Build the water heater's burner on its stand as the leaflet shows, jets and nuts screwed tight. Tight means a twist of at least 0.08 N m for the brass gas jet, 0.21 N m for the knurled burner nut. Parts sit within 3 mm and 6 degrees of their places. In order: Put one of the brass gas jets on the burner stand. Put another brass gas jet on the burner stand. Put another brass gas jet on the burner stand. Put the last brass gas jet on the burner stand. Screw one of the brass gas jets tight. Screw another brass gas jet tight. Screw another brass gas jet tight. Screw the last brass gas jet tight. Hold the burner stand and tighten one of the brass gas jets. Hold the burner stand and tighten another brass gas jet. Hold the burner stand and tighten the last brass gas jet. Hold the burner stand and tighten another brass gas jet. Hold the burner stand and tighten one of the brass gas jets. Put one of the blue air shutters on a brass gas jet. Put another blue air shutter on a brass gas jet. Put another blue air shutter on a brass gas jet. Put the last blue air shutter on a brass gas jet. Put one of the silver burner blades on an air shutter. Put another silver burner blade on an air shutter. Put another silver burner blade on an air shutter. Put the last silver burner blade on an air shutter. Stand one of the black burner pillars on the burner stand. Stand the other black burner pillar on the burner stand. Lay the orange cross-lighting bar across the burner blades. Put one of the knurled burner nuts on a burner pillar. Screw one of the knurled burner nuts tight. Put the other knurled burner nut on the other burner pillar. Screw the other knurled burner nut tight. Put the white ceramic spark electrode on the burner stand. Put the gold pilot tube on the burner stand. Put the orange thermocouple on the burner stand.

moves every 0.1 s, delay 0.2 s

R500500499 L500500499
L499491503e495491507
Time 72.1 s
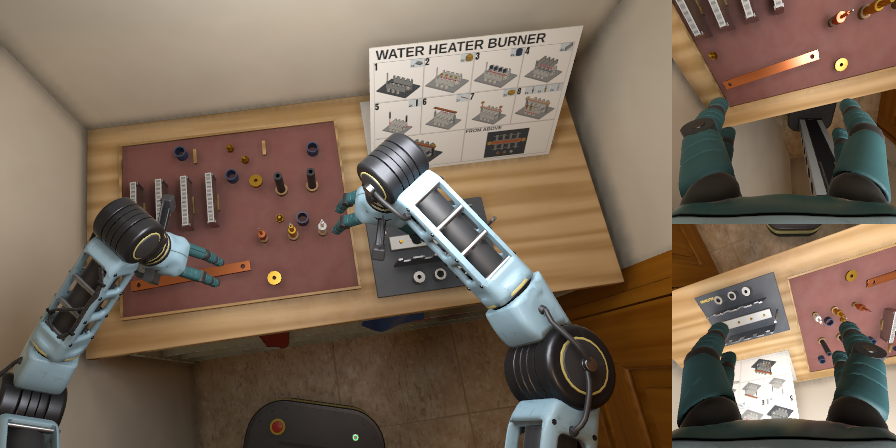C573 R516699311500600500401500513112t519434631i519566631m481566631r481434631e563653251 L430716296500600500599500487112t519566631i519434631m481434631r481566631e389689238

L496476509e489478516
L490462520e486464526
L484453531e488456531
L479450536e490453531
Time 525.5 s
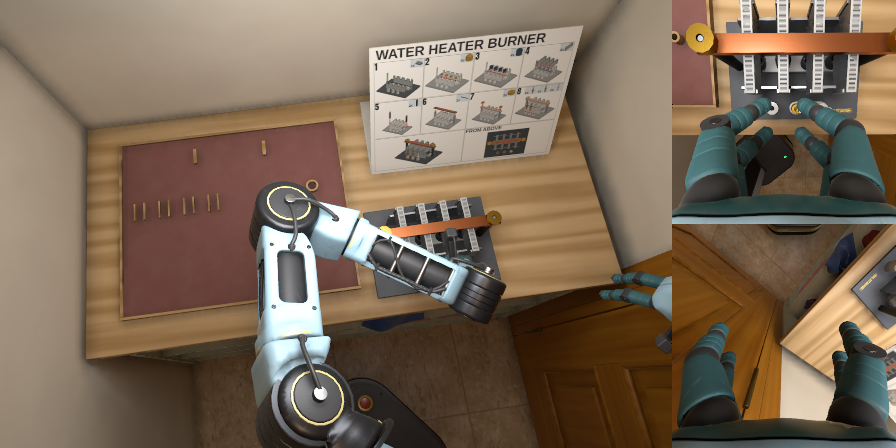C573 R628710276500600500426500567112t519434631i519566631m481566631r481434631e632666200 L543733301492593536598500520026t519521631i519479631m481479631r481521631e472672303

L413503528500464501500
L412507526500465501500
L411509525500465501500
L411511523500466501500
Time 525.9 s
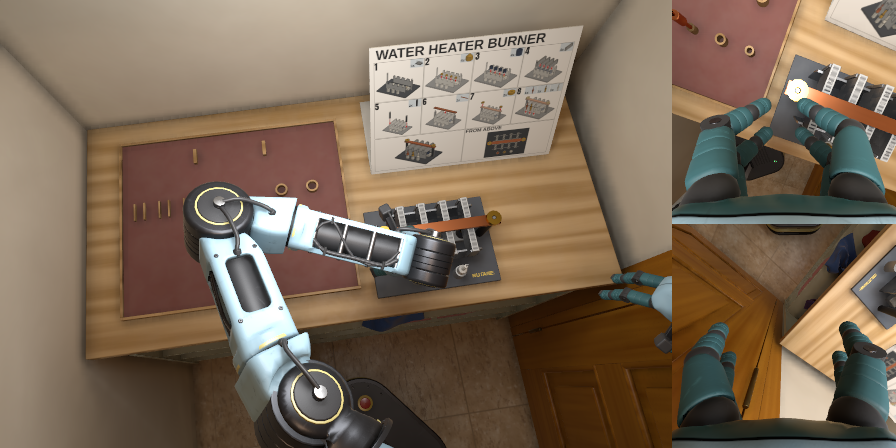C573 R628710276500600500426500567112t519434631i519566631m481566631r481434631e632666200 L520731309481593532586500551026t519521631i519479631m481479631r481521631e456664298

L412512521501466501500
L415513518501468501500e470473468
L421514516501471501500
L435516512500476500500
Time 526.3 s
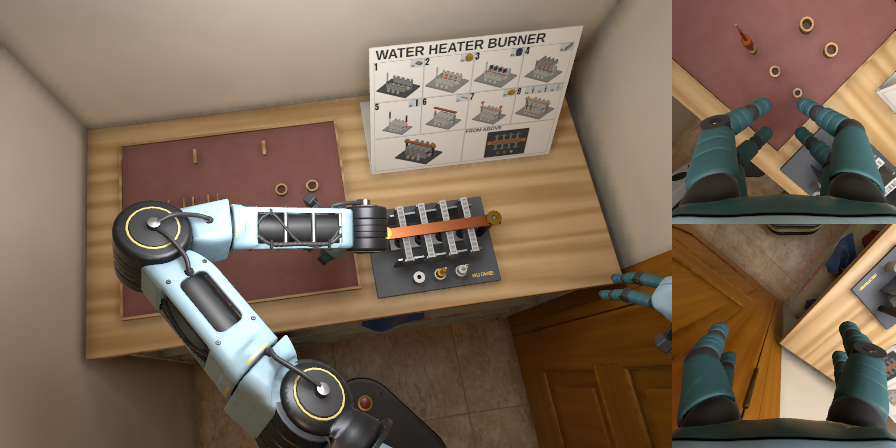C573 R628710276500600500426500567112t519434631i519566631m481566631r481434631e632666200 L487735318469593520556500583026t519521631i519479631m481479631r481521631e437650284

L451517508500482500500
L471514503500489500500
L486508501
hold
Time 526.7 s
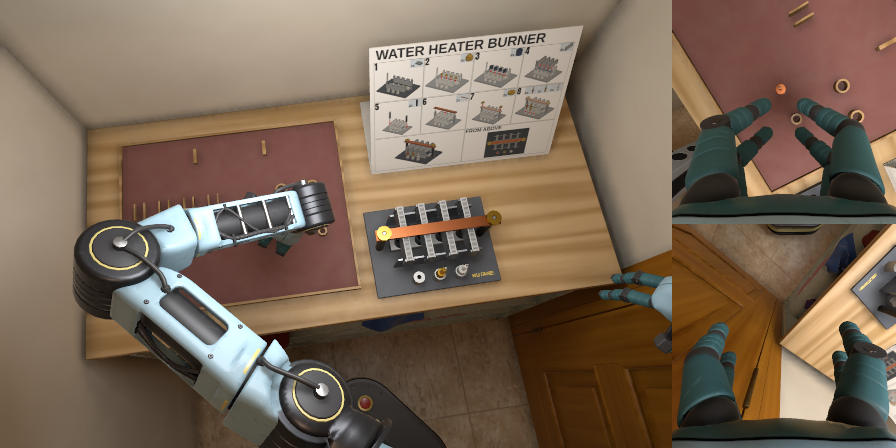C573 R628710276500600500426500567112t519434631i519566631m481566631r481434631e632666200 L468739321465593512534501594026t519521631i519479631m481479631r481521631e434647279

hold
hold
L500512499
L500525499501501501500
L500536499
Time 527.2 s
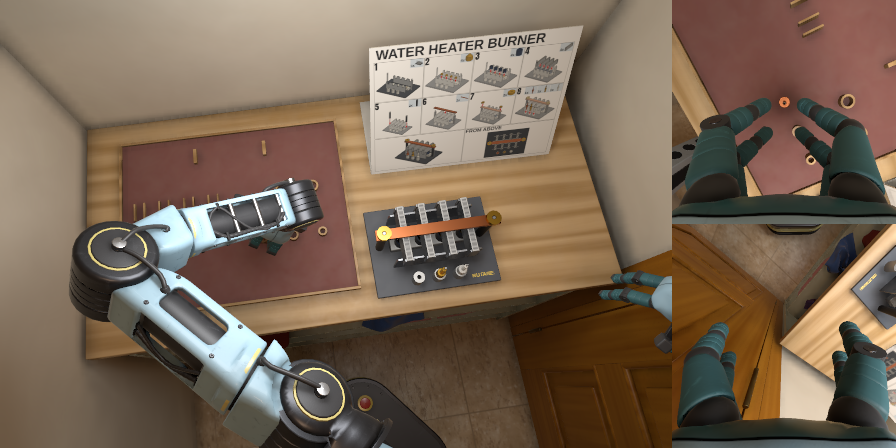C573 R628710276500600500426500567112t519434631i519566631m481566631r481434631e632666200 L464741322464593511530500595026t519521631i519479631m481479631r481521631e434646279

L499539499
L500536499
L500529498
L500519498
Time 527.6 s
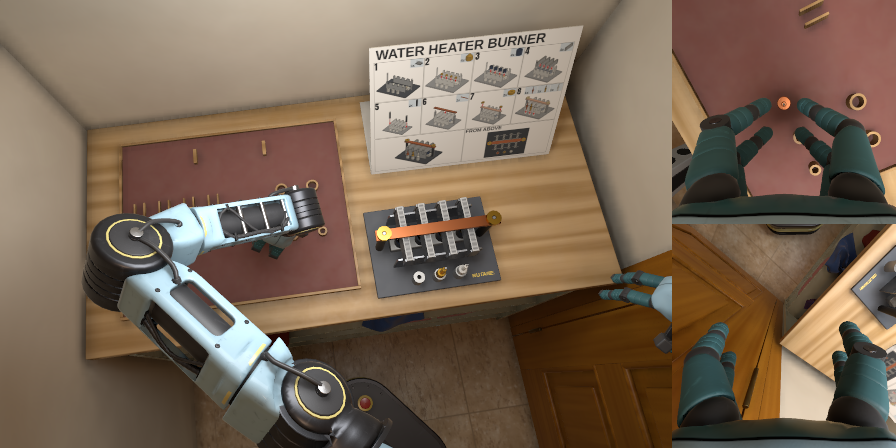C573 R628710276500600500426500567112t519434631i519566631m481566631r481434631e632666200 L464750322463592511530500595026t519521631i519479631m481479631r481521631e436650283

hold
hold
Lt500495500i500505500m500505500r500495500
hold
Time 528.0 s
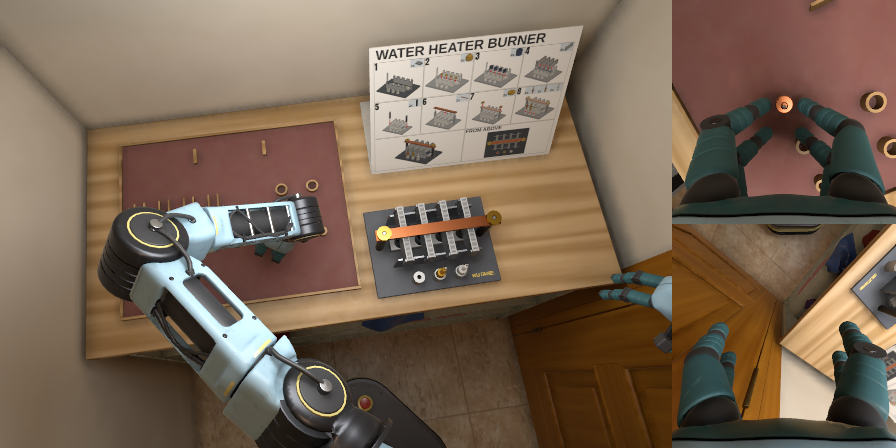C573 R628710276500600500426500567112t519434631i519566631m481566631r481434631e632666200 L464758322463592511531500595026t519521631i519479631m481479631r481521631e439654286

Lt500495500m500505500r500495500
Lt500495500i500505500m500505500r500495500
Lt500495500m500505500r500495500
Lt500500499i500499500m500505500r500495500
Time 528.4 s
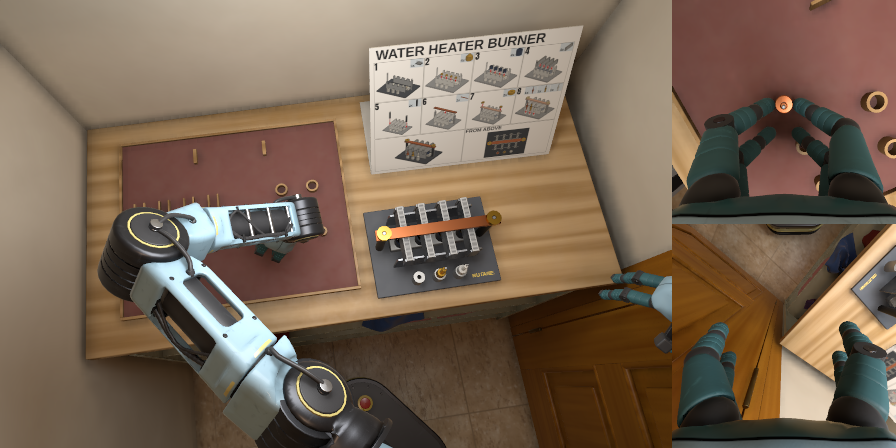C573 R628710276500600500426500567112t519434631i519566631m481566631r481434631e632666200 L464758322464592512531500595016t519516631i519483631m481484631r481516631e439654286

Lt500501500m500505500r500495500
Lm500505500r500495500
Li500501500m500505500r500495500
Lm500505500r500495500
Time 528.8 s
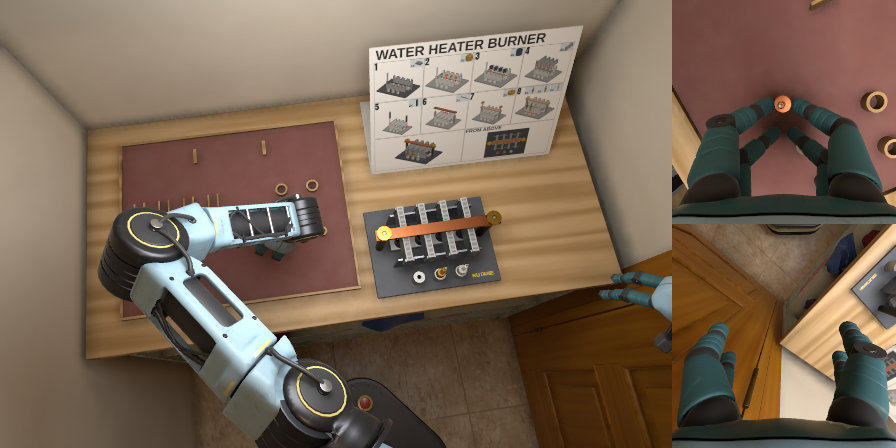C573 R628710276500600500426500567112t519434631i519566631m481566631r481434631e632666200 L464758322464592512531500595016t519515631i519483631m481489631r481511631e439654286

Lt500495498i500506498m500505498r500495498
Lt500491497i500511496m500509495r500491495
Lt500490497i500513495m500511494r500489494
hold
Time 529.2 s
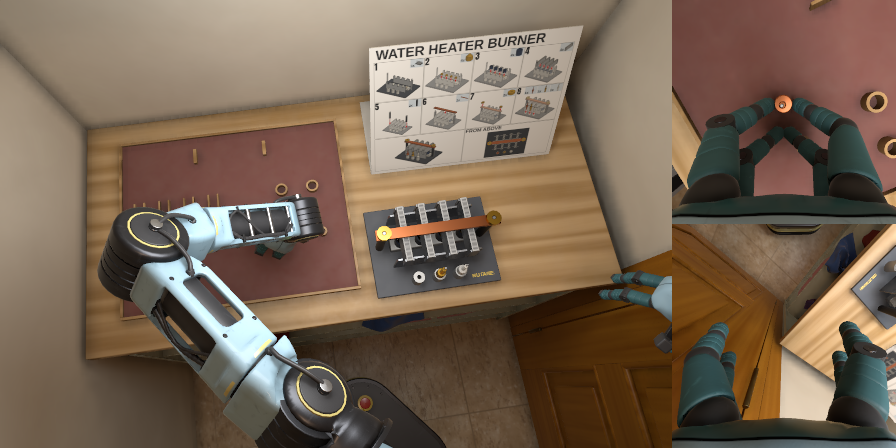C573 R628710276500600500426500567112t519434631i519566631m481566631r481434631e632666200 L464758322464592512531500595014t519514631i519484631m481494631r481506631e439654286

L500500499t500493497
Li500513495
hold
hold
L505486498500502500500
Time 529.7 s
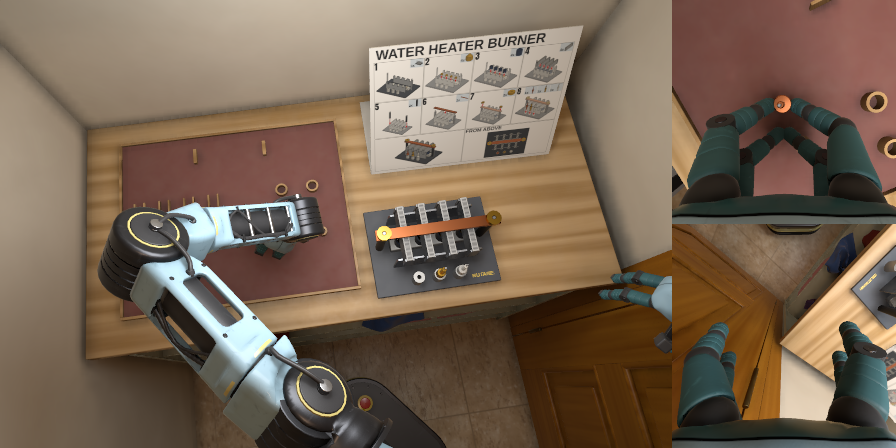C573 R628710276500600500426500567112t519434631i519566631m481566631r481434631e632666200 L464758322464592512531500595013t519513631i519484631m481494630r481506630e439654286

L514472495500506500500
L536465489500516499500
L558467483500526500500
L575472477500534500500
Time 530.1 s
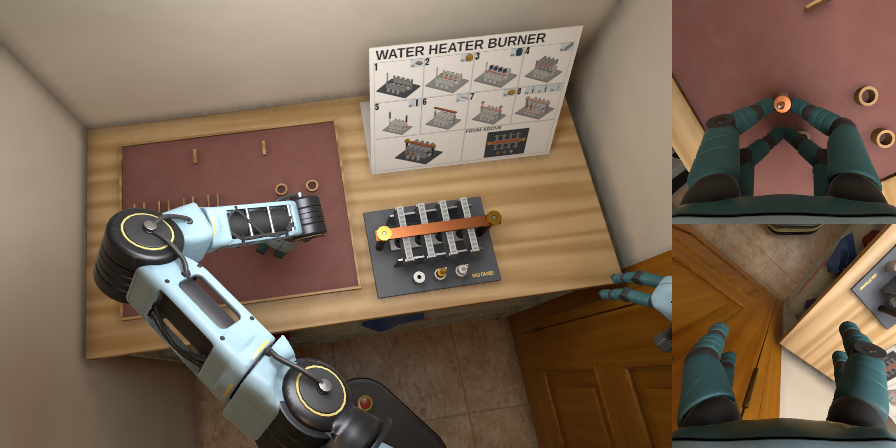C573 R628710276500600500426500567112t519434631i519566631m481566631r481434631e632666200 L467753321464592513534500594013t519513631i519484631m481494630r481506630e438652285

L582475474500537500500
L583476471500539500500
L583476469500540499500
L583475468500540499500
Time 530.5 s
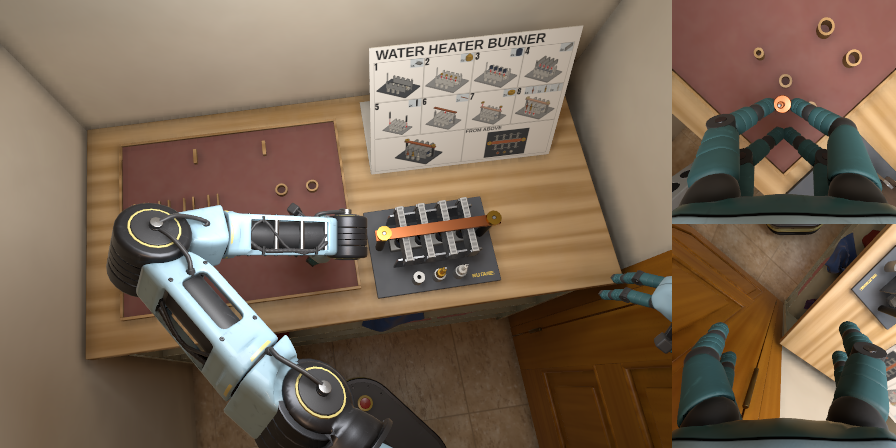C573 R628710276500600500426500567112t519434631i519566631m481566631r481434631e632666200 L493743314472592526569500572013t519513631i519484631m481494630r481506630e442656289

L582475467500541499500e543526526
L581475467500542500500
L578479466500542500500
L568501470500537500500
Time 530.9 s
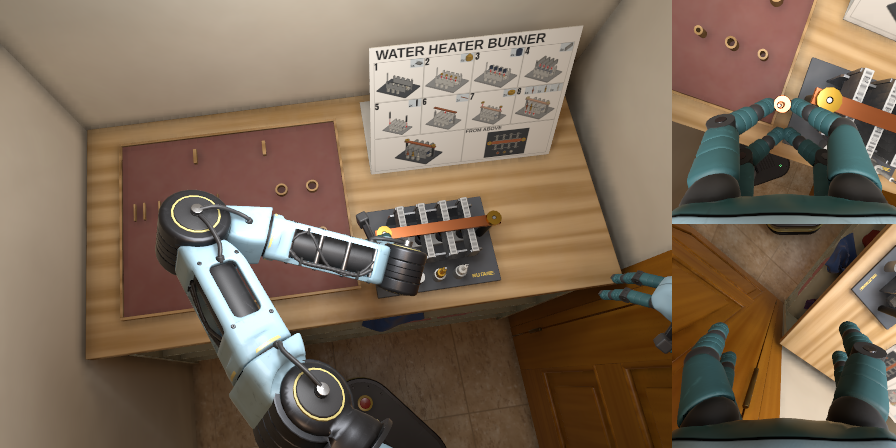C573 R628710276500600500426500567112t519434631i519566631m481566631r481434631e632666200 L521734305487593535594500534013t519513631i519484631m481494630r481506630e455665298

L554525475499530499500
L535543483499520499500
L518546490
L506534495500505499500
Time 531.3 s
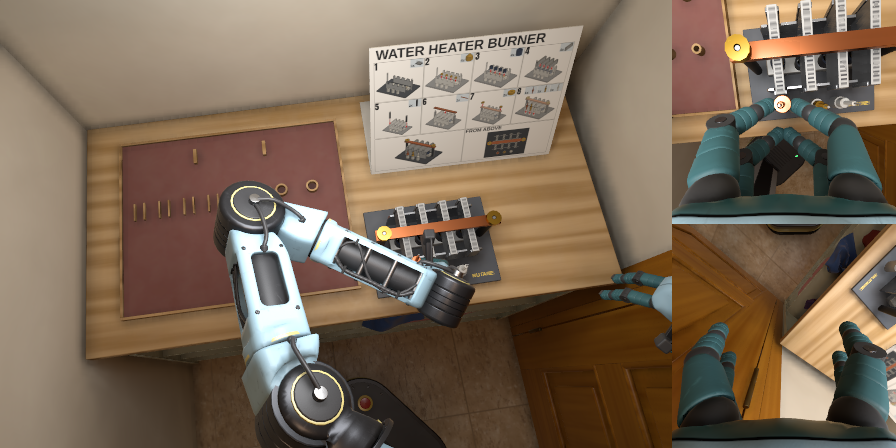C573 R628710276500600500426500567112t519434631i519566631m481566631r481434631e632666200 L541738297500593537600501498013t519513630i519484631m481494630r481506630e470673302

hold
hold
L499503499
hold
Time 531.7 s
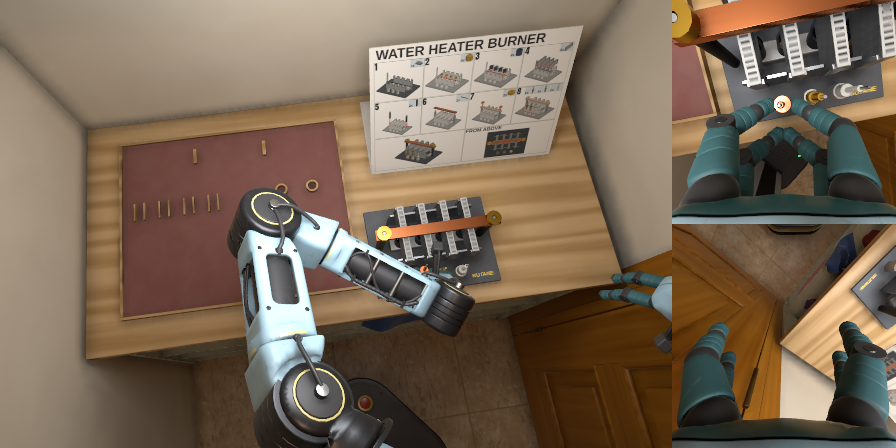C573 R628710276500600500426500567112t519434631i519566631m481566631r481434631e632666200 L543746296502593537600500494013t519513630i519484631m481494630r481506630e472677301

hold
L499506498502500502500
L499511498504500504500
L500514498
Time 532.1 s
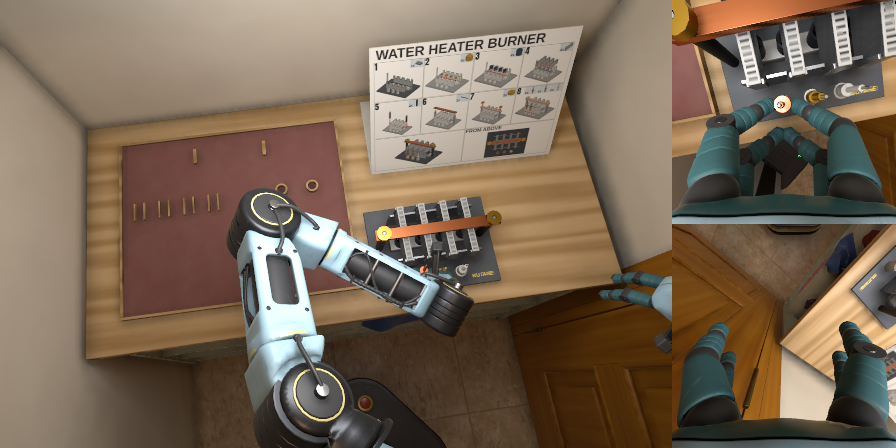C573 R628710276500600500426500567112t519434631i519566631m481566631r481434631e632666200 L543747296502593537600500494013t519513630i519484631m481494630r481506630e472677301

L500513498
L500509498501500501500
hold
hold
